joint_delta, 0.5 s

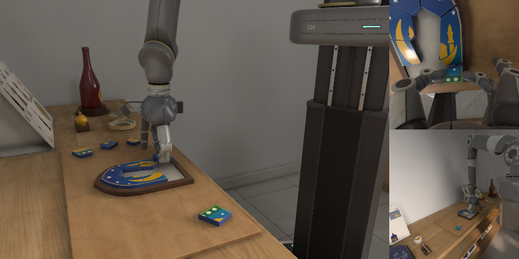R joints 45 58 -4 112 13 9 56, 367 -348 43, 1 -4 -100, -50 -87 3, 34, tips 0 -30 158, 30 94 176, 0 27 160, -30 95 176. Torso joints 901. Camera 904 282 387, -70 -64 -31, -68 74 -1

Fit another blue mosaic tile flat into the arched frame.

R505516504491503490500485t500505498i500500500m500492497r500500500
